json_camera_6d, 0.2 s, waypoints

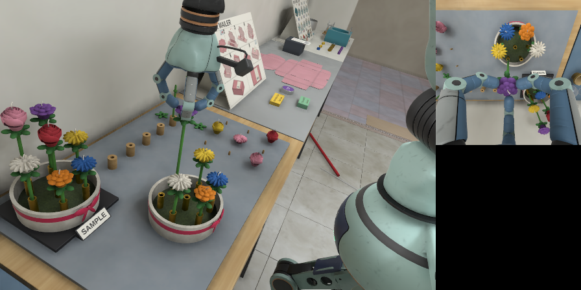R -59 -62 568, -19 81 55, -82 19 -55, 32, tips 0 -25 132, 19 12 132, -21 13 132. Base. Camera 512, 18 -81 -55
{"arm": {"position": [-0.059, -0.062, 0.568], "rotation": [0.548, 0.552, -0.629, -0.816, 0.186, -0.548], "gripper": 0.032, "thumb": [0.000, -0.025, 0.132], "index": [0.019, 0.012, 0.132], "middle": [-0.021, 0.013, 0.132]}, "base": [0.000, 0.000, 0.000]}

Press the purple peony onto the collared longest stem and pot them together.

{"arm": {"position": [-0.061, -0.054, 0.573], "rotation": [0.549, 0.552, -0.628, -0.814, 0.183, -0.551], "gripper": 0.018, "thumb": [0.000, -0.016, 0.127], "index": [0.011, 0.007, 0.126], "middle": [-0.011, 0.006, 0.127]}, "base": [0.000, 0.000, 0.000]}
